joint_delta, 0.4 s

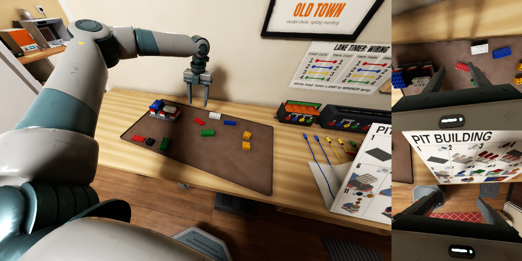R joints -6 118 23 119 -58 89 -144, 415 -437 253, 0 0 -100, 0 -100 0, 128. L joints 110 36 -113 85 107 -82 50, 679 254 103, -1 0 -100, 9 -100 0, 72. Torso joints 653. Base. Head 23 46. Camera 129 31 500, 64 27 -72, 39 -92 0

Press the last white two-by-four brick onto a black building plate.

R501499500500500500500500 L437389514407488533536500 B500500500
